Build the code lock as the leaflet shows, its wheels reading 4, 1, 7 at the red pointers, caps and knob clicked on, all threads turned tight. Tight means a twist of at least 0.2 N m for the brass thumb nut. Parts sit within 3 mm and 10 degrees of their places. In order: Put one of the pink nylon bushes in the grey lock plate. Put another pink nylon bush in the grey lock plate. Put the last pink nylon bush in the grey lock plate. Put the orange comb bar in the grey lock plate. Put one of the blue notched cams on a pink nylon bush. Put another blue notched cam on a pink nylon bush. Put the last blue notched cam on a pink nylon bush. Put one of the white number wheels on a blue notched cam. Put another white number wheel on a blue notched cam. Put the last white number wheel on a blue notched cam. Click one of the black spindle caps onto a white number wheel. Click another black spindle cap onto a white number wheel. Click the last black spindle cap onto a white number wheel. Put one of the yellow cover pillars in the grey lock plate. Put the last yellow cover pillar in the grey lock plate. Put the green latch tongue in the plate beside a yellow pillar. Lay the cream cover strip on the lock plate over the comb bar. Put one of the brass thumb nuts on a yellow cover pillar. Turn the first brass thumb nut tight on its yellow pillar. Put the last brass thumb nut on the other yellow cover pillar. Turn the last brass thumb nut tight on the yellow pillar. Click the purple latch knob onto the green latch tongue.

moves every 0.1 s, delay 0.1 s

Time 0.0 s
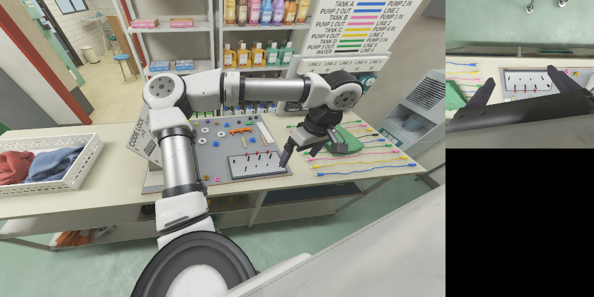C546 R561595327500600500406500465110e471543329

hold
B501502499
B505506497
B510512494
B516518491
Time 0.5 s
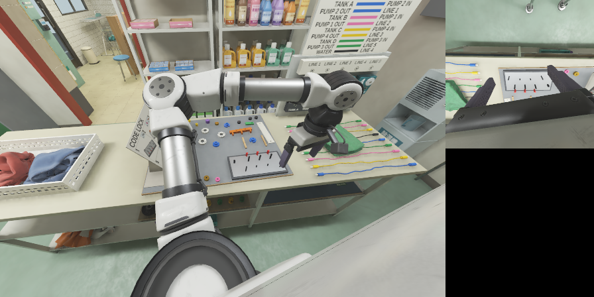C546 R560595327500600500406500465110e471543328

B521524489
B525529486
B529533484
B532536482
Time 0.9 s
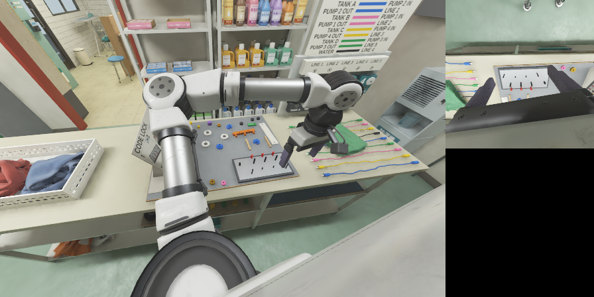C546 R561595327500600500406500465110e472543328

B534539481
B536541480
B537542479
B537542479
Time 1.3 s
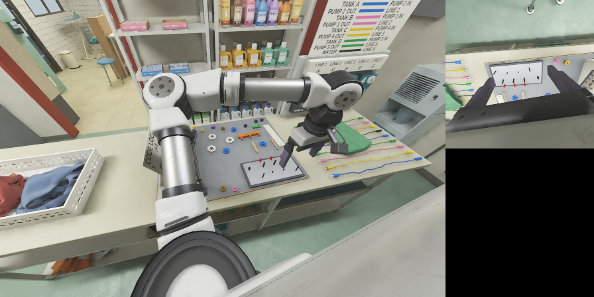C546 R561595327500600500406500465110e472543327

B536541480
B535539481
B533537482
B530534483
